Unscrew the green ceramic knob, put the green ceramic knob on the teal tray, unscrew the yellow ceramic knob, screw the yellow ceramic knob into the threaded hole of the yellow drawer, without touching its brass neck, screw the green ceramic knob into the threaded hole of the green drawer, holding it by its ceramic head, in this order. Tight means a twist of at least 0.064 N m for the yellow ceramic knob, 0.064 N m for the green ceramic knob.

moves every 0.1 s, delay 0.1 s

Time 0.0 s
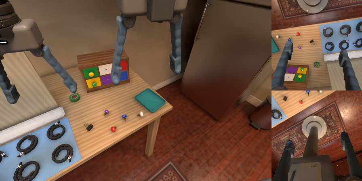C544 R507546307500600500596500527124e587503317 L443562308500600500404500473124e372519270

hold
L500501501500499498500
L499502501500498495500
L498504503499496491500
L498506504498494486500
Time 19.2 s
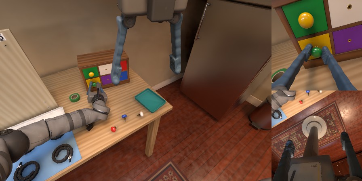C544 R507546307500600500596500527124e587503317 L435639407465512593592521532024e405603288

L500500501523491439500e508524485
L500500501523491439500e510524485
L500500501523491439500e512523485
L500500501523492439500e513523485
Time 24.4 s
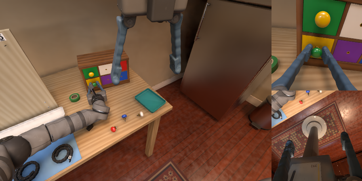C544 R507546307500600500596500527124e587503317 L435639407465513593593492536023e406605286

L500500500524491439500
L501500500523492439500
L501500500523492439500e515522486
L501500500522492441500e515519487
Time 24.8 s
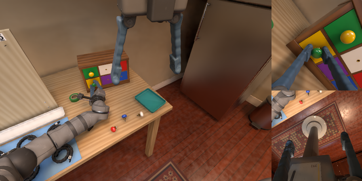C544 R507546307500600500596500527124e587503317 L434639407465512593554421530023e409614280

L501500500516494458500
L501499500508497478512
L502499500502499492500
hold
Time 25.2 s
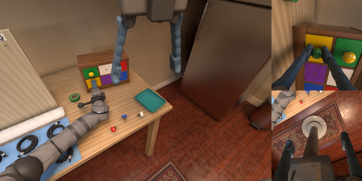C544 R507546307500600500596500526124e587503317 L434640407465512593500401513022e413619277

hold
L500500500499500504500
L500500500492503522500
L500500499484505542500
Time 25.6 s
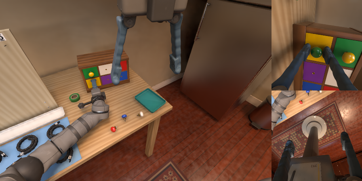C544 R507546307500600500596500527124e587503317 L435639407465512593502401514034e413618277

L499500499478507556500e485480514
L500501499476508560500e485477516
L500500500476508561500e487476517
L500501500476508562500e490476516
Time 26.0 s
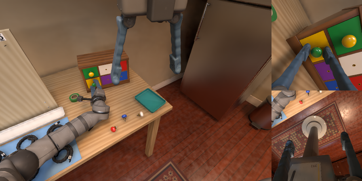C544 R507546307500600500596500527124e587503317 L435639407465512593564431533034e408611282

L500500500476508562500e491476516
L500500499476508561500e493476516
L500500499476508561500e494475516
L500500499476508561500e496475516
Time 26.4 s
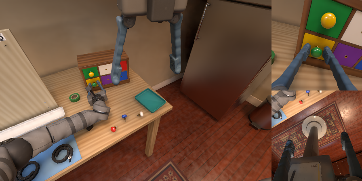C544 R507546307500600500596500527124e587503317 L435639406465512593593497536034e406604287

L500500500476508561500e498474516
L500500500476508561500e500474516
L500500500476508562500e502473516
L500500499476508562500e504473516
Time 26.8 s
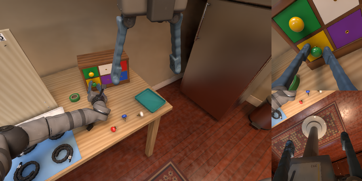C544 R507546307500600500596500527124e587503317 L435639406465512593561578513034e405593294

L500500499476507561500e507473516
L500500499477507557500
L500500500484505540500
hold
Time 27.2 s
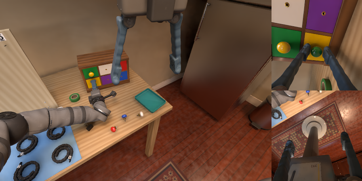C544 R507546307500600500596500527124e587503317 L435639406465512593491598484034e407584299

hold
L499500500499499500485
L500500500500499500500
hold
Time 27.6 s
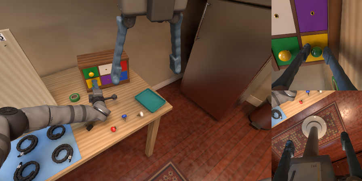C544 R507546307500600500596500527124e587503317 L435639406465512593482596480034e408584299

L500500500
hold
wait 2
L500500500500500500490
hold
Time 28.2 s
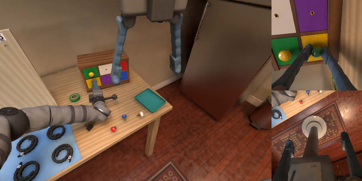C544 R507546307500600500596500527124e587503317 L435639406464511593481596481026e408584299

hold
hold
L500500500499500499500
hold
hold
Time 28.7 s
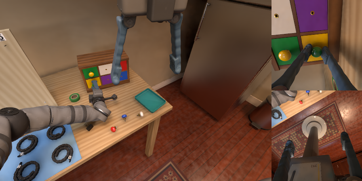C544 R507546307500600500596500527124e587503317 L435639406464511593481596481025e408584299

L500500500507497478500
L500500500516495457500
L500500500521493443500
L500500500523492440500e494524485
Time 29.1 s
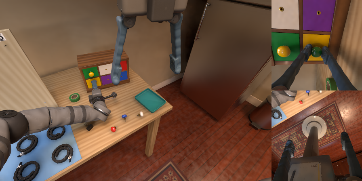C544 R507546307500600500596500527124e587503317 L435639406465512593505599489025e407587297

L500500500523492439500
L500500500523492439500
L500500501523492439500
L500500501523492439500e502525485
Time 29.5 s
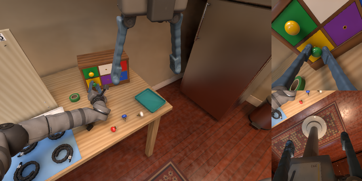C544 R507546307500600500596500527124e587503317 L435639406465512593578559521024e405598290

L500500501524491439500e504524485
L500500501524491439504e506524485
L500500501523491439500e508525485
L500500501523491439500e510524485
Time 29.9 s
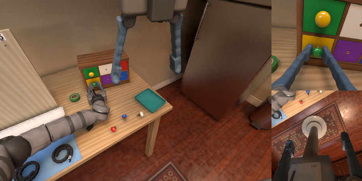C544 R507546307500600500596500526124e587503317 L435639407465512593591481537023e406607285

L500500500523491439500e511523485
L500500500524491439500
L500500500524492439504
L501499500522492442500
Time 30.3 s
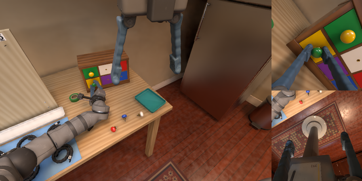C544 R507546307500600500596500526124e587503317 L435639407465512593553421530023e409613281

L501499500515494458500
L501499500508497478512
L501499500503499492500
hold
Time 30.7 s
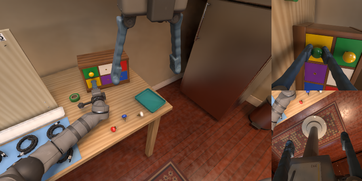C544 R507546307500600500596500527124e587503317 L435640407465512593500401513022e414620276

hold
hold
hold
L499501500498500504500
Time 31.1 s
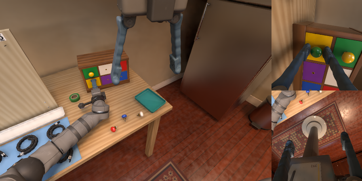C544 R507546307500600500596500527124e587503317 L435639407465512593498401512035e414620276

L500501499491503522500e492491507
L500500499484506542500e486484512
L500500500479508556500e484479515
L499501500477508560500e486478515
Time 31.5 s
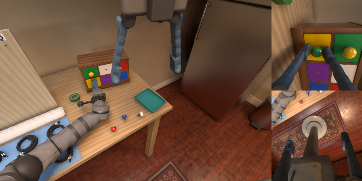C544 R507546307500600500596500527124e587503317 L435639407465512593522405521035e412617278

L500501500476508561500e488477516
L499500499476507562500e490477516
L500500499476508562500e492476516
L500500499476508562500e493476516
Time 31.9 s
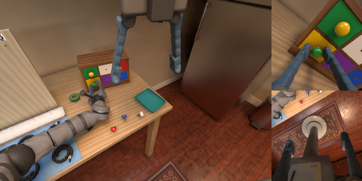C544 R507546307500600500596500527124e587503317 L435639406465512593586466537035e406607285

L500500500476508561500e495475516
L500500500476507561500e497474516
L500500500476507561500
L500500499476508561500
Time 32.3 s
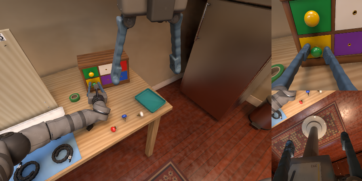C544 R507546307500600500596500527124e587503317 L435639406465512593584547526035e405598291

L500500499476508561500
L500500499476508561500e504472516
L501500500476508562500e507471517
L500499500477507558500e508472516
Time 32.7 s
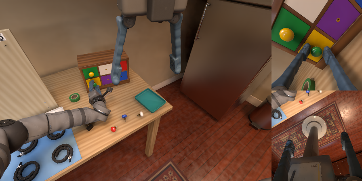C544 R507546307500600500596500527124e587503317 L435640406465511593527596498035e406588297

L499500500484504540500
L500499500492502519500
L500500500
L500500500499500500484
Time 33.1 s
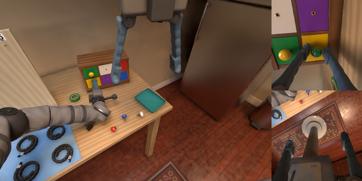C544 R507546307500600500596500527124e587503317 L435639406465511593482597481035e408584299

hold
hold
hold
hold
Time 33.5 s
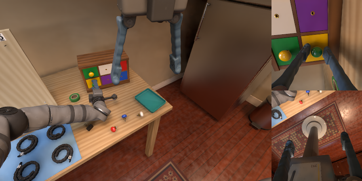C544 R507546307500600500596500527124e587503317 L435639406465512593482596480028e408584299

hold
L500499500501499497500
L500500500508497479500
L500500500516494458490
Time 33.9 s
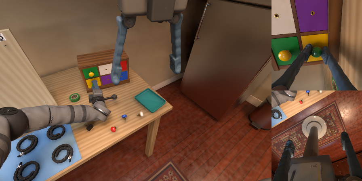C544 R507546307500600500596500527124e587503317 L435639406465512593483597481025e408584299

L500500500521493444500
L500500500523492440500
L500500500524492439500e495525485
L500500500524492439500e498524485
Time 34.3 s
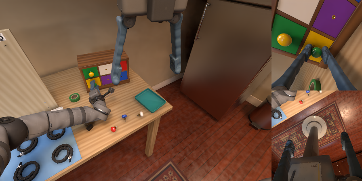C544 R507546307500600500596500526124e587503317 L435639406464513593541591504024e405592295

L500500500524492439504e500525485
L500500500524491439500e502526484
L500500500524491439500
L500500500523491439500
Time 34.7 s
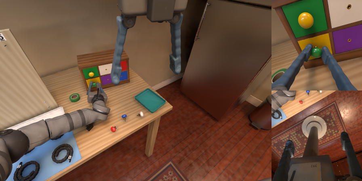C544 R507546307500600500596500527124e587503317 L435639407465512593592522532023e405603288

L500500500523491439500
L500501500523491438500e509524485
L501501500524491438500e511523485
L501500500524491439500e513522485
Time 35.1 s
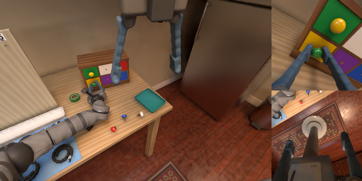C544 R507546307500600500596500526124e587503317 L435639407465513593580452537023e407609283

L502500500523492439500e515522485
L502500500522492442500e515521486
L502500499515494458500
L502499499508497478512
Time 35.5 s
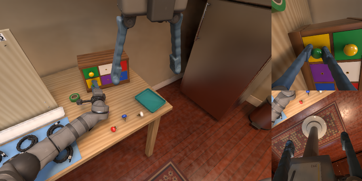C544 R507546307500600500596500526124e587503317 L434640407465512593511402517022e413618277

L502499499503499492500
L502499500
hold
hold
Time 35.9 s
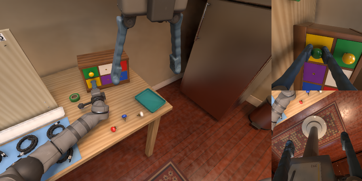C544 R507546307500600500596500526124e587503317 L435639407465512593498401512034e414619276

hold
L500500500498501504500
L500500500491503522500
L500500499484506542500
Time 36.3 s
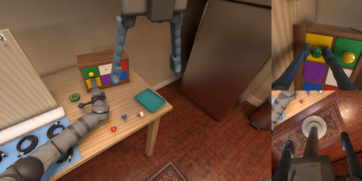C544 R507546307500600500596500527124e587503317 L435639407465512593507402516034e413618277

L500500499479507556500e486480514
L500501499477508561500
L500500500476508561500
L500500500476508561500
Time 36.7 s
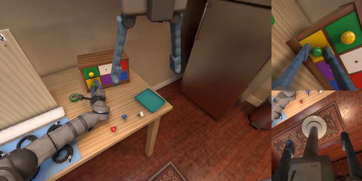C544 R507546307500600500596500527124e587503317 L435639406465512593564431533034e409613281

L500500500476508561500e492475517
L500500499476508562500e493474517
L500500499476507562500e495474517
L500500499476507561500e497475516
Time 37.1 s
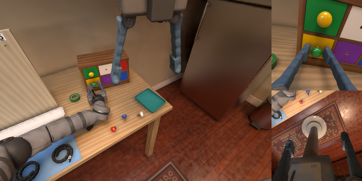C544 R507546307500600500596500527124e587503317 L435639406465512593593517533034e405602288

L500500500476508561500e499474516
L500500500476508561500e500473516
L500500499476508561500
L501500499476508561500
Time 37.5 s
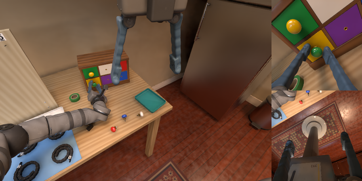C544 R507546307500600500596500527124e587503317 L435639406465511593553584510034e405593294

L500500500476508562500
L500500500477507558500
L499500500484504540500
L500500500492502519500
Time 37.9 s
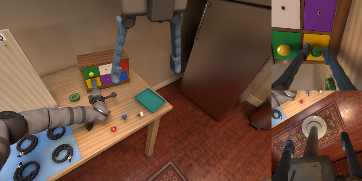C544 R507546307500600500596500527124e587503317 L435639406465511593486598483034e407585298

hold
L500499500499500501485
hold
hold
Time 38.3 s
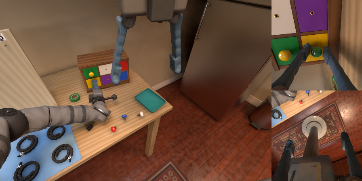C544 R507546307500600500596500527124e587503317 L435639406465512593481596480034e407584299

hold
hold
hold
hold
hold
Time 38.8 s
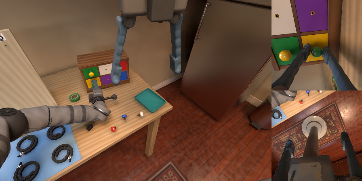C544 R507546307500600500596500527124e587503317 L435639406465512593481596480026e407584299

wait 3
L500499500500500499490
hold
L501499500
hold
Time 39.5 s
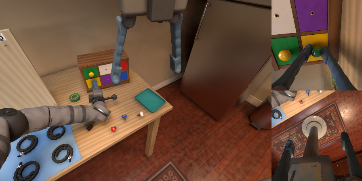C544 R507546307500600500596500527124e587503317 L435639406465512593482596481025e407584299

hold
hold
hold
L501499500508497479500e498505497
L501499501516494457500
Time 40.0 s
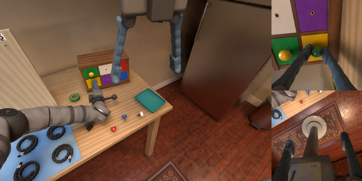C544 R507546307500600500596500527124e587503317 L435639406465512593483597482025e407585299

L500499501521492442500
L500499501523492439500
L500499500524492439500
L500499500525492440504e498526484
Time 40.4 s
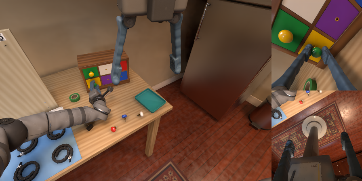C544 R507546307500600500596500526124e587503317 L435639406465513593551586507024e405591295

L500499500524491440500e501525485
L500499500524491439500e503525485
L500499500524491439500e505526484
L500499500524491439500e507526484
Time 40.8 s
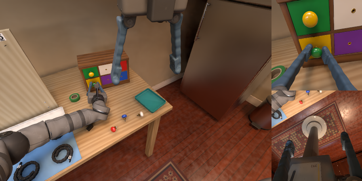C544 R507546307500600500596500527124e587503317 L435639406465513593594511533023e405603287

L500499500523491439500e509525484
L501499500523491439504e510524484
L501499500523491439500e512524485
L501499500524491439500e513523485
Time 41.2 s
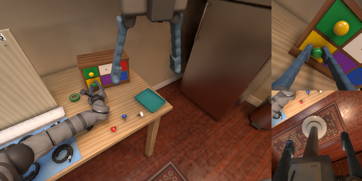C544 R507546307500600500596500527124e587503317 L435639407465513593568435534022e408611282

L502499499524492439500
L502499499522492442500
L502499499515494459500
L502499499508497478512
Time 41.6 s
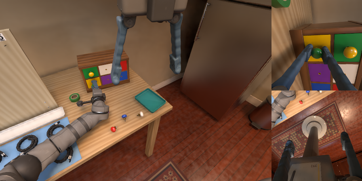C544 R507546307500600500596500527124e587503317 L434640407465512593511402517022e412617277

L502498500503499492500
hold
L501500499
L500502499498501504500
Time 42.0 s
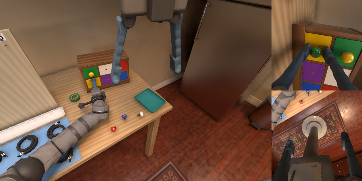C544 R507546307500600500596500527124e587503317 L435639407465512593498401512034e414619276

L500502499491503522500
L501501500484506542500e488484511
L500500500478507556500e485479515
L499500499477508561500e485477516
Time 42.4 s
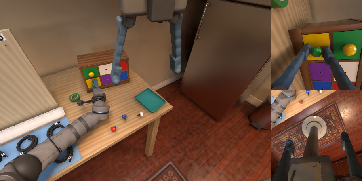C544 R507546307500600500596500527124e587503317 L435639407465512593531408524034e412617278

L500500499476508561500e488477516
L500501499476508561500e489476516
L500500500476508561500e492476516
L500500500476508562500e493475516
